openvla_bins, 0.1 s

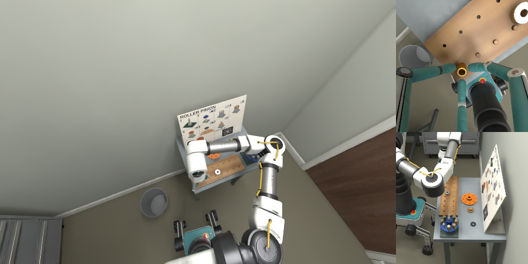R -4 282 848, 1 52 86, 68 63 -38, 25, tips 0 -19 200, 16 9 200, -16 9 199. Base. Camera 1725, 0 -52 -86

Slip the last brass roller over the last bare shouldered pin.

128 129 128 128 128 128 36 128 128 128 128 128 128 128 128 128 128 128 128
